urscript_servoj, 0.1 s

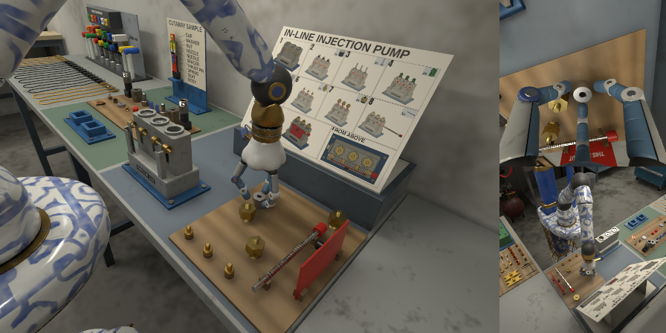R joints 3 38 -20 104 19 41 15, 501 -146 843, 0 0 -100, 67 -75 0, 40, tips 0 -28 146, 24 14 146, -24 14 146. Torso joints 512. Base. Camera 110 -453 1237, 63 56 -54, 69 -72 7
servoj([0.0455, 0.6706, -0.3566, 1.8127, 0.3374, 0.7161, 0.2536])
rq_move(184)
set_thumb([0.000, -0.028, 0.146])
set_index([0.024, 0.014, 0.146])
set_middle([-0.024, 0.014, 0.146])
set_torso([0.512])
set_base([0.000, 0.000, 0.0000])

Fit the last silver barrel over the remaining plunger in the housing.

rq_move(200)
set_thumb([0.000, -0.021, 0.146])
set_index([0.020, 0.012, 0.146])
set_middle([-0.020, 0.012, 0.146])
set_base([0.000, 0.000, 0.0004])
